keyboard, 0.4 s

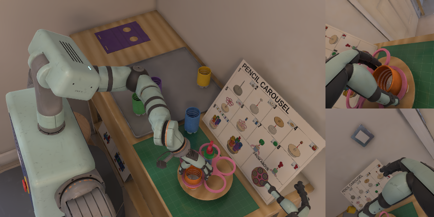R 290 749 414, -22 7 97, 91 37 18, 81, tips 13 -10 103, 18 89 104, 3 90 105. L 107 999 592, -1 100 -1, -98 -1 19, 68, tips 13 1 105, 18 -80 106, 4 -80 105. Base. Camera 1116, 1 75 66, 100 -1 0

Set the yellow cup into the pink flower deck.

L> r4 s1 z4
